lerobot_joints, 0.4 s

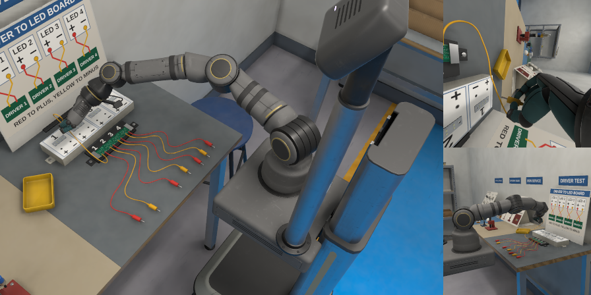R joints 15 76 62 56 -5 37 -126, 658 263 117, 64 31 -71, -36 93 8, 2, tips 14 27 91, 15 46 92, 6 38 53. Torso joints 540. Base. Camera -154 730 1117, 32 -54 -78, -81 -58 7
{"j1.pos": 15.0, "j2.pos": 75.7, "j3.pos": 61.8, "j4.pos": 56.2, "j5.pos": -5.1, "j6.pos": 37.1, "j7.pos": -126.0, "grip.pos": 3, "thumb_x.pos": 14.5, "thumb_y.pos": 27.2, "thumb_z.pos": 90.6, "index_x.pos": 15.5, "index_y.pos": 46.4, "index_z.pos": 92.1, "middle_x.pos": 5.6, "middle_y.pos": 37.6, "middle_z.pos": 53.2, "t1.pos": 539.9, "forward.pos": 0.0, "left.pos": 0.0, "turn_left.pos": 0.0}

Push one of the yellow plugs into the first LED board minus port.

{"j1.pos": 18.7, "j2.pos": 81.2, "j3.pos": 66.6, "j4.pos": 58.9, "j5.pos": -5.4, "j6.pos": 33.0, "j7.pos": -136.6, "grip.pos": 0, "thumb_x.pos": 15.5, "thumb_y.pos": 32.2, "thumb_z.pos": 88.6, "index_x.pos": 16.5, "index_y.pos": 40.9, "index_z.pos": 88.8, "middle_x.pos": 5.5, "middle_y.pos": 37.6, "middle_z.pos": 53.5, "t1.pos": 539.9, "forward.pos": -0.1, "left.pos": 0.0, "turn_left.pos": 0.0}
